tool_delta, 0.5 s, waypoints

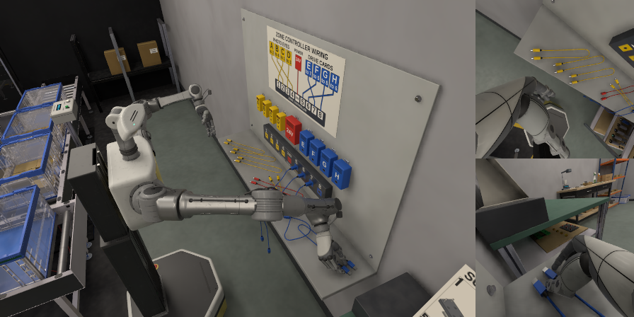R 309 1058 653, 60 72 -35, -50 0 -86, 11, tips 15 31 134, 17 70 135, 7 46 80, -11 43 71. L -250 866 1448, 11 38 -92, -24 -89 -40, 104, tips 9 10 133, 25 -112 135, 6 -113 135, -11 -113 131. Base. Camera 1856, -6 60 80, 100 10 0

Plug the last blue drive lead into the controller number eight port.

R498502502500500500492t501506500i500495500m500500500r500500500 Li500500500m500500500 B500500500
